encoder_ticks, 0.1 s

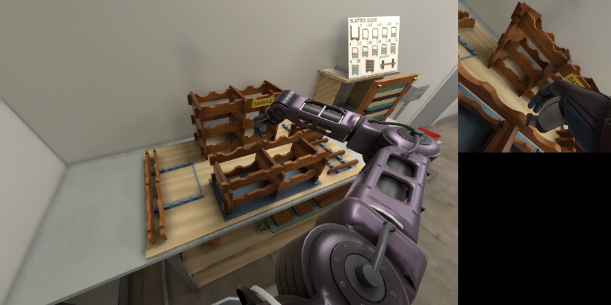R joints 100 95 -97 103 67 -61 32, 426 -500 1030, -2 -6 -100, 94 -34 1, 8, tips 13 31 102, 20 51 104, 5 52 104, -8 34 55, -18 33 50. Torso joints 691. Base. Head -42 42. Camera 112 -59 1419, 55 -49 -67, -66 -75 0
3182,3131,940,3219,2816,1349,2409,8,13,31,102,20,51,104,5,52,104,-8,34,55,-18,33,50,691,0,0,2048,1574,2526

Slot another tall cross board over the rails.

3189,3130,956,3219,2825,1327,2400,15,12,25,104,20,54,105,5,53,104,-8,34,55,-18,32,50,691,0,0,2048,1574,2527
